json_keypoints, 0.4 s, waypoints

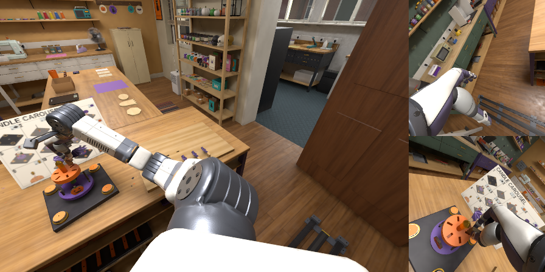R 653 -434 189, 5 -1 -100, 99 -14 5, 0, tips 15 36 124, 16 56 125, 6 45 63, -10 43 56, -22 42 50. L 555 313 301, 0 0 -100, -100 0 0, 96, tips 15 12 123, 21 -106 124, 4 -106 125, -13 -107 122, -28 -104 102. Base. Head -81 37. Camera 64 -86 630, 13 -78 -61, -99 -16 0
{"right": {"points": [647.3, -431.9, 309.3, 643.1, -432.3, 188.9, 662.9, -435.0, 189.9], "thumb": [15.0, 36.1, 124.3], "index": [16.1, 55.8, 125.4], "middle": [6.4, 44.8, 63.0], "ring": [-9.7, 42.8, 55.5], "little": [-22.1, 41.6, 50.5]}, "left": {"points": [554.4, 312.5, 421.5, 496.5, 312.5, 301.5, 612.5, 312.5, 301.5], "thumb": [15.1, 12.0, 123.1], "index": [21.1, -105.6, 124.2], "middle": [4.0, -106.2, 125.3], "ring": [-12.6, -106.9, 121.5], "little": [-28.2, -104.4, 102.2]}, "base": [0.0, 0.0, 0.000], "head": [-1.408, 0.651]}

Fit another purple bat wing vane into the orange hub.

{"right": {"points": [649.4, -431.6, 305.1, 643.5, -431.8, 184.8, 663.4, -434.6, 185.6], "thumb": [16.1, 49.0, 120.2], "index": [18.1, 43.2, 120.5], "middle": [6.3, 44.9, 63.4], "ring": [-9.8, 42.9, 55.4], "little": [-21.7, 41.6, 50.4]}, "left": {"points": [554.7, 312.8, 421.2, 496.7, 312.7, 301.2, 612.7, 312.8, 301.2]}, "base": [-0.1, -0.1, 0.000], "head": [-1.406, 0.652]}
